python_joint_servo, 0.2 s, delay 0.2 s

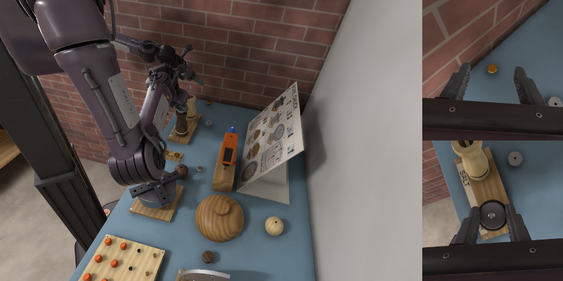R joints 8 26 -61 114 -8 -68 41, 359 45 160, 42 28 -86, 56 -83 0, 34. L joints -5 42 -30 106 4 -43 47, 525 236 158, 74 0 -67, 0 -100 0, 59. Torso joints 947. Base. Camera 88 -668 680, 38 63 -67, 89 -45 8
right.servo_j([0.133, 0.454, -1.066, 1.997, -0.136, -1.188, 0.716])
right.gripper.move(0.034)
left.servo_j([-0.084, 0.732, -0.527, 1.855, 0.071, -0.746, 0.822])
left.gripper.move(0.059)
torso.move(0.947)
base.move(0.000, 0.000, 0.000)

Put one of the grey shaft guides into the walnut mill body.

right.servo_j([0.124, 0.448, -1.056, 1.997, -0.148, -1.197, 0.715])
right.gripper.move(0.063)
left.servo_j([-0.086, 0.734, -0.526, 1.859, 0.072, -0.747, 0.823])
